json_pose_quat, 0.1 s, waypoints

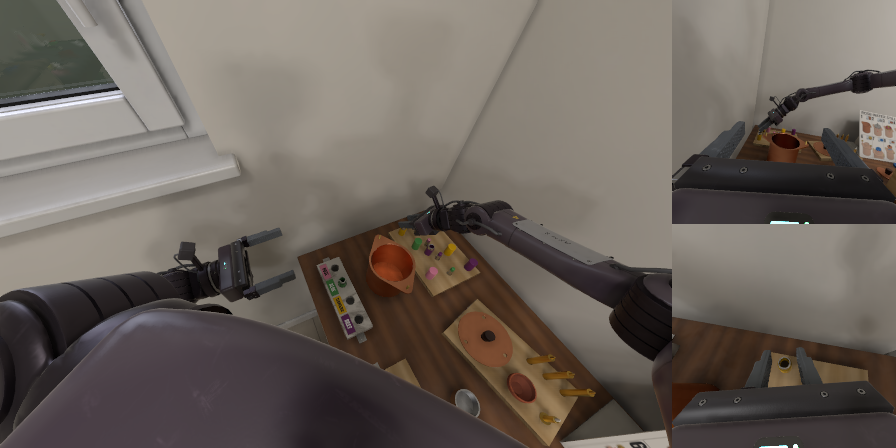R 653 1 86, 30 60 -74, 89 -45 0, 35. L 291 230 285, 73 -69 4, -69 -72 11, 110. Base. Camera 122 31 697, 55 24 -80, 41 -91 0
{"right": {"position": [0.653, 0.001, 0.086], "rotation": [0.190, -0.794, -0.490, -0.307], "gripper": 0.035}, "left": {"position": [0.291, 0.230, 0.285], "rotation": [0.305, 0.657, -0.219, 0.654], "gripper": 0.110}, "base": [0.000, 0.000, 0.000]}

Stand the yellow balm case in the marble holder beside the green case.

{"right": {"position": [0.652, 0.002, 0.055], "rotation": [0.187, -0.797, -0.484, -0.308]}, "left": {"position": [0.291, 0.231, 0.285], "rotation": [0.302, 0.658, -0.220, 0.653]}}
